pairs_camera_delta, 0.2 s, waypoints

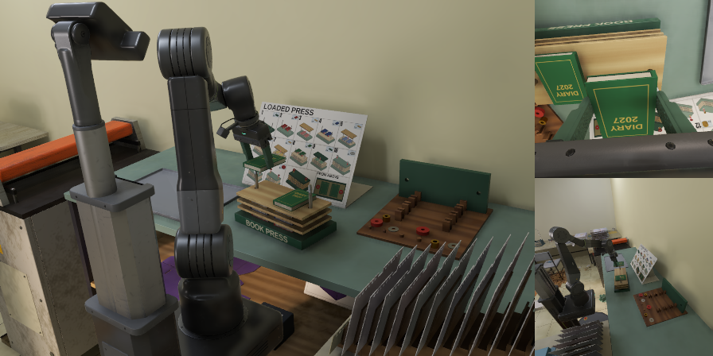R -22 -49 1567, 24 81 53, -70 -23 68, 73. Base. Camera 760, -7 -92 -39

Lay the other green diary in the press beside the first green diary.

position x=+12 y=+7 z=-3 rotation rx=+0.0 ry=+0.1 rz=-0.2 grip=-10 | base forward=+0 left=+0 turn_left=+0.0
